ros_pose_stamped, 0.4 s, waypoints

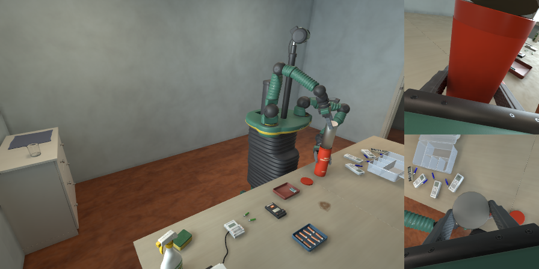R 435 -26 426, 25 41 -88, 49 -84 -25, 70. L 430 0 120, 62 -72 -32, -76 -65 0, 78. Base. Camera 1155 -1490 981, -78 48 -41, 53 85 -2
right_pose: {position: {x: 0.4347, y: -0.0257, z: 0.4261}, orientation: {x: -0.942, y: -0.226, z: -0.175, w: 0.174}}
right_gripper: {position: 0.0702}
left_pose: {position: {x: 0.4300, y: -0.0001, z: 0.1198}, orientation: {x: 0.738, y: -0.337, z: 0.532, w: 0.244}}
left_gripper: {position: 0.0780}
base: {forward: 0.0000, left: 0.0000, turn_left: 0.000}

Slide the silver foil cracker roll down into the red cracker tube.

right_pose: {position: {x: 0.4318, y: -0.0206, z: 0.4160}, orientation: {x: -0.944, y: -0.235, z: -0.184, w: 0.139}}
right_gripper: {position: 0.0676}
left_pose: {position: {x: 0.4301, y: -0.0003, z: 0.1195}, orientation: {x: 0.738, y: -0.337, z: 0.532, w: 0.244}}
left_gripper: {position: 0.0755}
